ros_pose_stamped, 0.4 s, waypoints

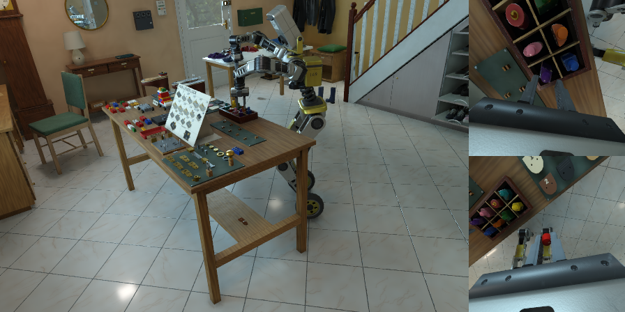R 426 -135 1063, 0 0 -100, 19 -98 0, 16. L 406 167 902, 0 0 -100, -100 8 0, 34. Base. Camera 327 2268 1609, 6 -89 -45, -100 -3 -8
right_pose: {position: {x: 0.4260, y: -0.1349, z: 1.0632}, orientation: {x: 0.995, y: 0.098, z: -0.001, w: 0.002}}
right_gripper: {position: 0.0165}
left_pose: {position: {x: 0.4059, y: 0.1669, z: 0.9019}, orientation: {x: -0.679, y: 0.734, z: -0.001, w: 0.001}}
left_gripper: {position: 0.0337}
base: {forward: 0.0000, left: 0.0000, turn_left: 0.000}

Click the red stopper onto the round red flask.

right_pose: {position: {x: 0.4454, y: -0.0549, z: 1.0026}, orientation: {x: 0.995, y: 0.098, z: -0.001, w: 0.001}}
right_gripper: {position: 0.0000}
left_pose: {position: {x: 0.3431, y: 0.2109, z: 0.9229}, orientation: {x: -0.679, y: 0.734, z: -0.001, w: 0.000}}
base: {forward: -0.0001, left: 0.0001, turn_left: 0.000}
